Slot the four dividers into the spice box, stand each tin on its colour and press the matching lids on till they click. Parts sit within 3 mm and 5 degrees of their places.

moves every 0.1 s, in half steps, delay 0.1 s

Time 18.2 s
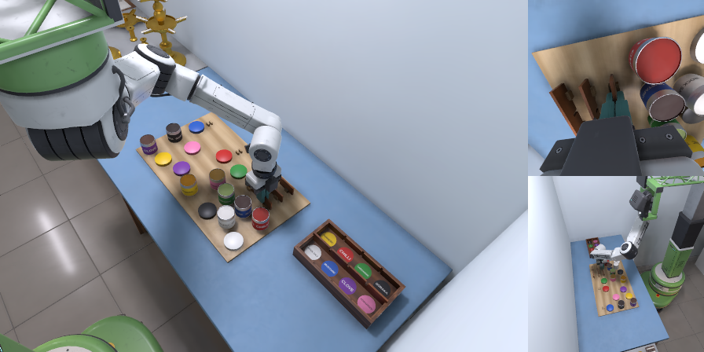C551 R505728411500600500423500436005e436629432

hold
R500486500
R501470498500498500500
R508444493500494500500e500468513
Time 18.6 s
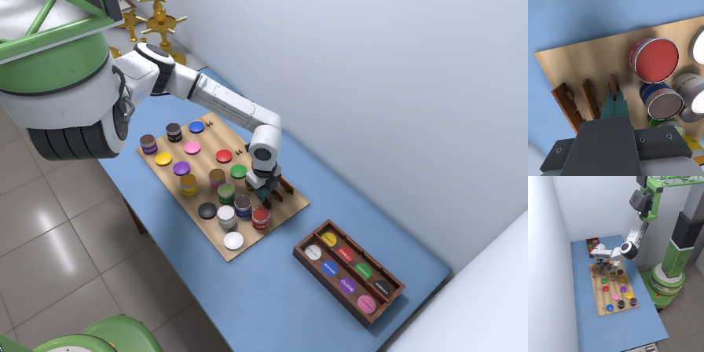C551 R505726410500600500423500436004e436628432

R519426483500488500500e509466513
R536434466500478500500e528480507
R549454452500468500500e547500498
R557476445500464500500
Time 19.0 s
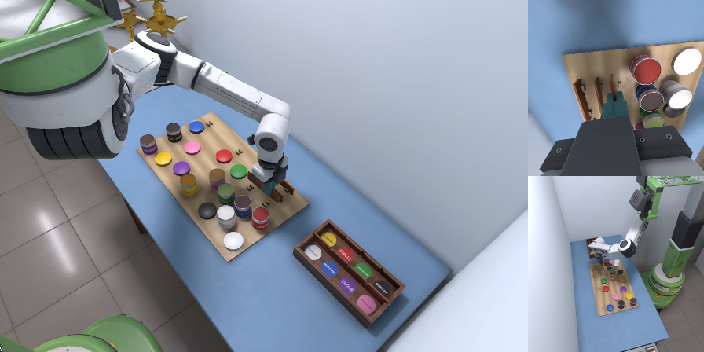C551 R510713405500600500431500427004e438623434

R560490444500462500500
R559496446500462500500
R559498446500462500500
R559498446501462498500
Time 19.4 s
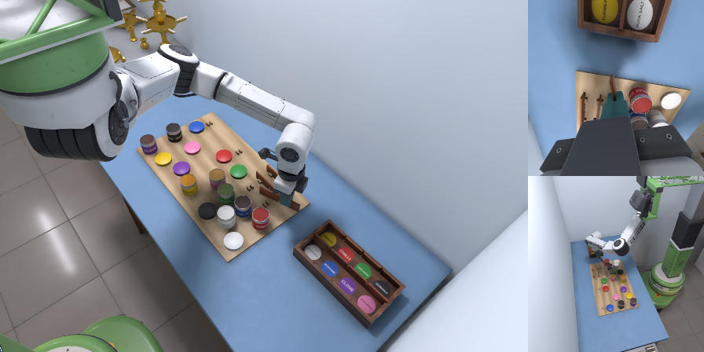C551 R522711394500600500454500411004e451628431

R557498445501462498500e565520471
R557496445500462500500
R559496446500464500500
R559498446500464500500
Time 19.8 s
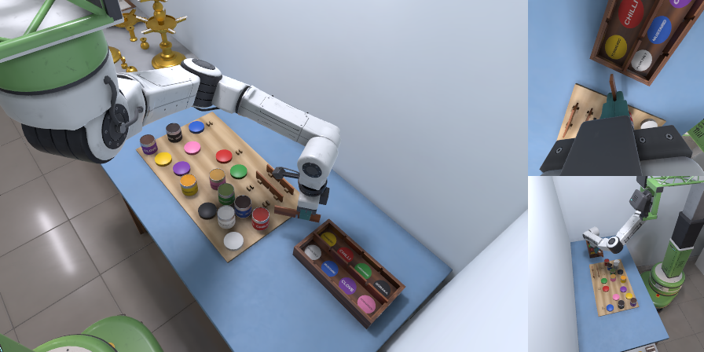C551 R535710382500600500481500402004e464632425

R559498446501462498500
R557498445501462498500e561512460
R557496445500462500500
R559496446500462500500
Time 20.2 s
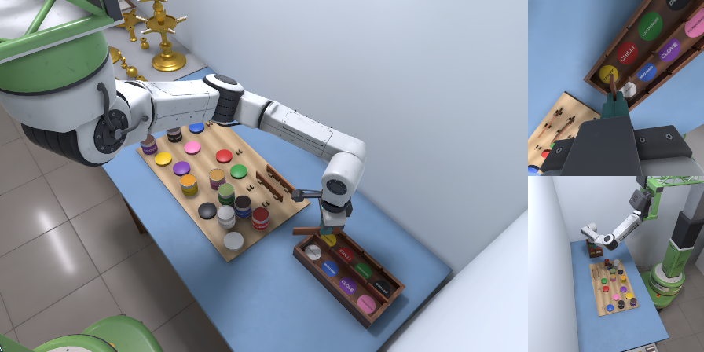C551 R547710371500600500508500400004e477636416

R559498446501462498500
R557498445501464498500
R557498445498464499500e556500447
R559500446498462499500e555496444
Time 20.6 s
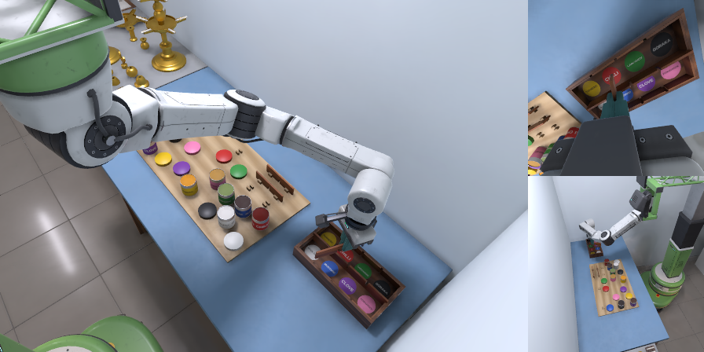C551 R560710359499600500535500406004e490638405

R558502448501462498500e554496441
R553508448501466498500e549498439
R548512454501470498500
R535516468501478498500
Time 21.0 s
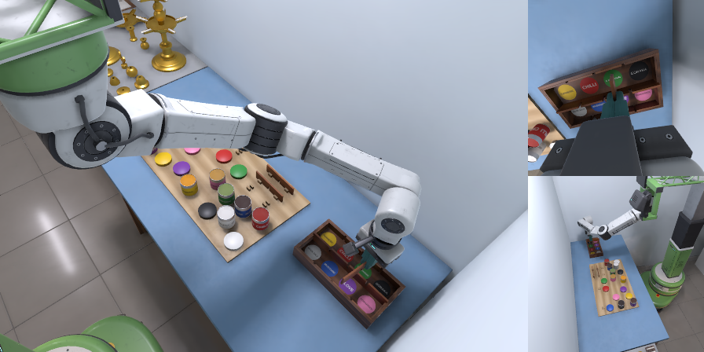C551 R572711348500600500559500419004e502638393

R520518481500486500500
R508510493
R501504498
hold
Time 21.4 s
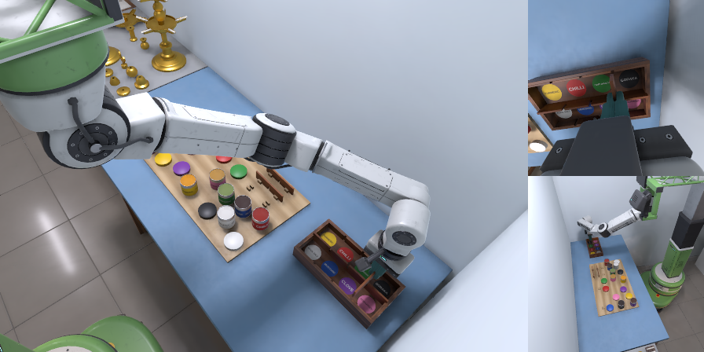C551 R575714344500600500566500425004e506638385

hold
R499506497
R497514496
R496520498
R497520501
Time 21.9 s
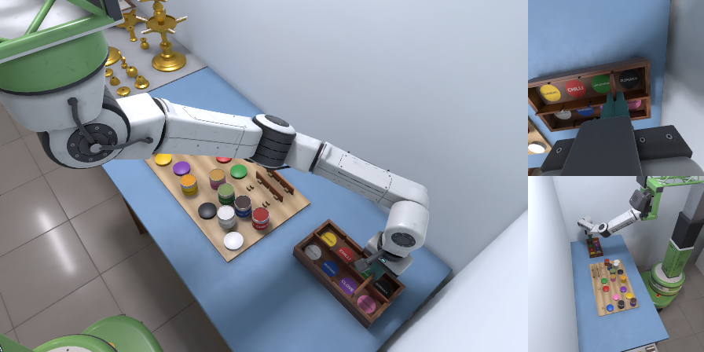C551 R575716344499600500565500424004e506639385

R500514500
hold
R502500496
R504500497
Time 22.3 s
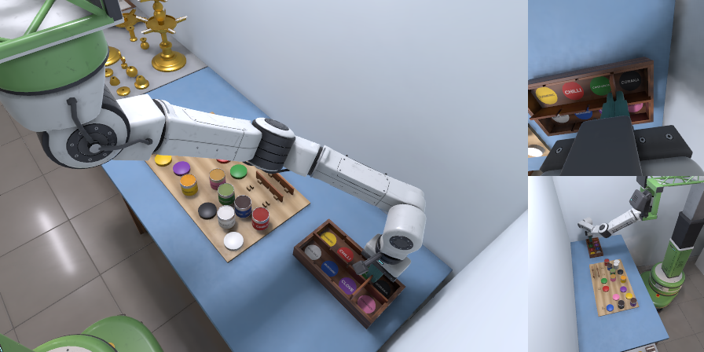C551 R575718344499600500565500424004e505640384

R504502500501498498500
R505502503
R503502504
R501502503499502497500
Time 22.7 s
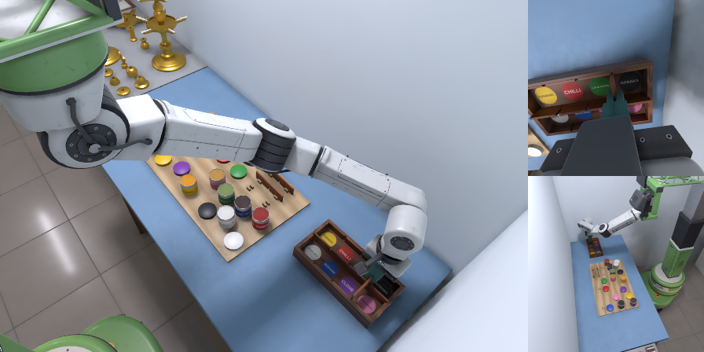C551 R575718344499600500566501425004e506640383

hold
R499500502500502500500
R498500499
R498502499500498500500
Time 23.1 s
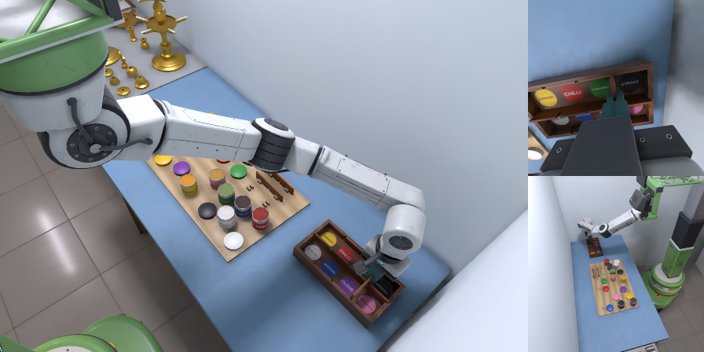C551 R576719344500600500565500424004e505640384

R499502497
hold
hold
hold
R500506500
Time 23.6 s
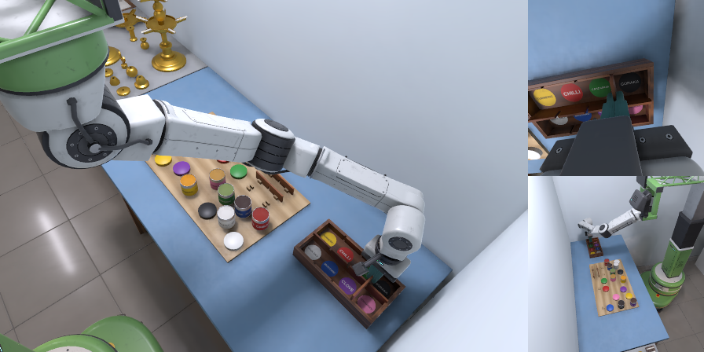C551 R575719344500600500566500425004e505640384

R500514500
R498520499
R498518499
R500514500
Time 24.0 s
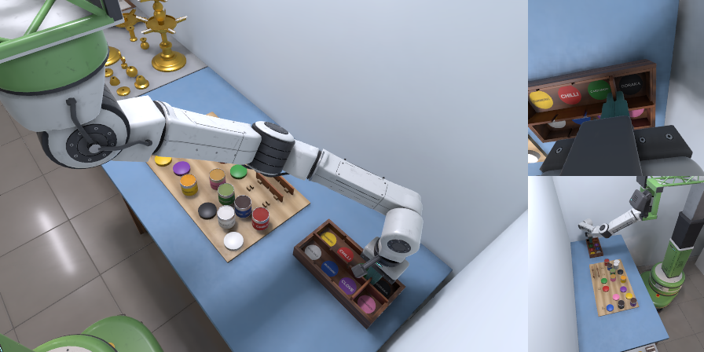C551 R575722344500600500566500425004e505641383

R500510500500500500518
hold
hold
hold
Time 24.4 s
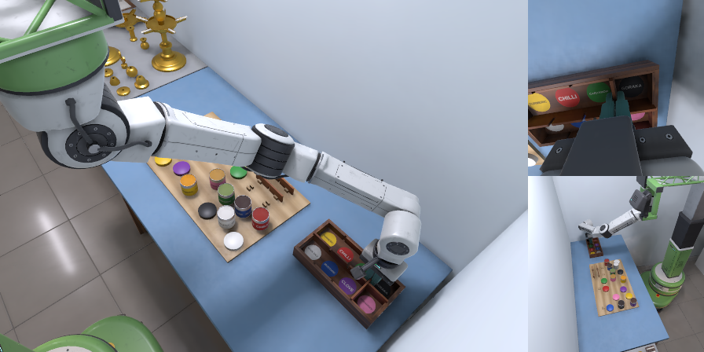C551 R575724344500600500566500425011e505642382

hold
hold
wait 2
R500486500
R500466500
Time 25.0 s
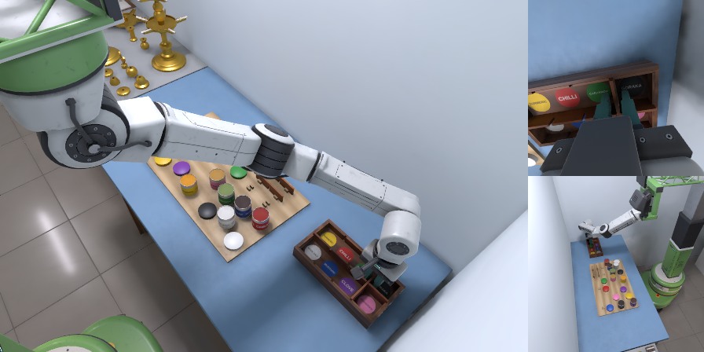C551 R575724344500600500566500425022e505642382

R500436500e505474527
R496418505500502500500e505466536
R484424524500514500500
R470448545499526502500
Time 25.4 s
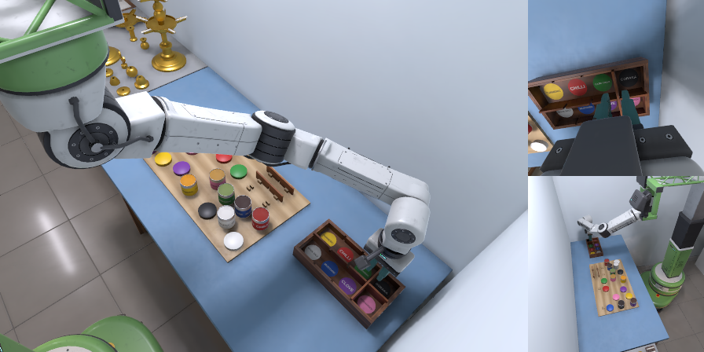C551 R575710345501600500564499423022e505637387

R458478560499534502500
R455500567500538500500
R454512569502540501500e451502557
R454512569502538501500e453498553
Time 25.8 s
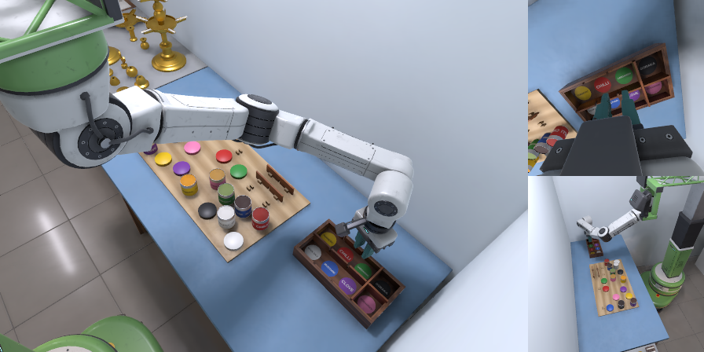C551 R566706358501600500543499410022e497637399

R454512569499538502500e449498551
R454512569499540502500e447496548
R454512569500540500500e446496545
R454510569500538500500e446494543
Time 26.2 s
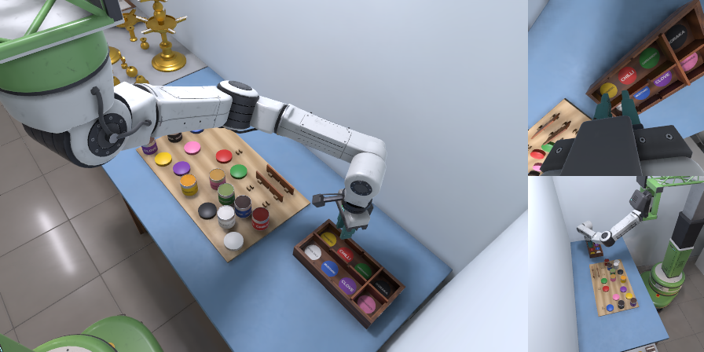C551 R557709373500600500515500401022e486636410

R454512569500538500500e445494541
R455512567500540500500e447492537
R454510569500540500500e446490534
R454510569502538501500e448488531
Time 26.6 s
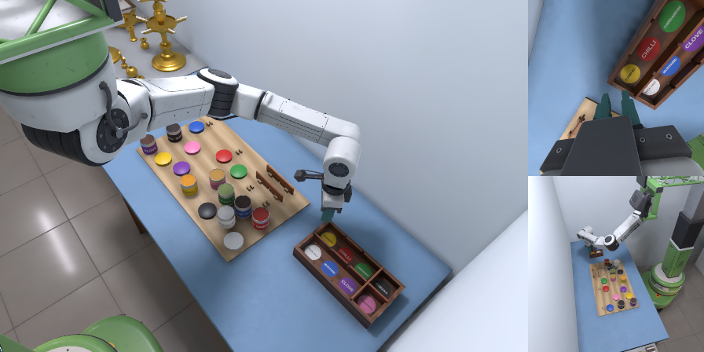C551 R547712387501600500486500401022e474635419

R454512569500538500500e449488529
R455512567499540502500
R454510569500540500500
R454510569500540500500
